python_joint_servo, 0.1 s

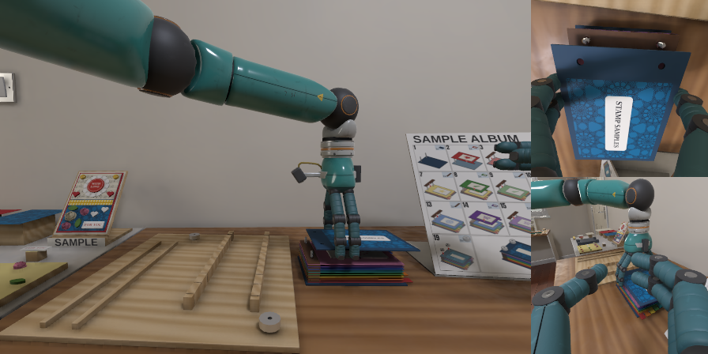R joints 88 21 4 34 105 -99 7, 632 -15 214, -21 98 0, 98 21 0, 26, tips 0 -22 145, 12 21 147, -12 21 146. L joints 109 54 -85 65 -81 81 69, 636 222 65, 0 -1 -100, 82 57 -1, 118, tips 0 68 147, 12 -67 148, -12 -67 148. Torso joints 400. Base. Head 36 4. Camera 173 53 213, 81 58 -8, 58 -81 0
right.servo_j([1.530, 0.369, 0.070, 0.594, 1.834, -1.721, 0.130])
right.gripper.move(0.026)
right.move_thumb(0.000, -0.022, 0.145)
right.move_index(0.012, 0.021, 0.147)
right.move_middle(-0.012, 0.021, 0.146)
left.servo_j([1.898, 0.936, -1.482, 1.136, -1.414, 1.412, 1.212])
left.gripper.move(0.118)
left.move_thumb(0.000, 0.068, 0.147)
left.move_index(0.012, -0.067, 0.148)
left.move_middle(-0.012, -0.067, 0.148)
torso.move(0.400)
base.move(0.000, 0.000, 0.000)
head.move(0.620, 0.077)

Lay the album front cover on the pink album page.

right.servo_j([1.531, 0.369, 0.070, 0.591, 1.835, -1.721, 0.129])
left.servo_j([1.881, 0.980, -1.480, 1.190, -1.421, 1.389, 1.225])
left.gripper.move(0.103)
left.move_thumb(0.000, 0.038, 0.150)
left.move_index(0.012, -0.041, 0.152)
left.move_middle(-0.012, -0.043, 0.152)
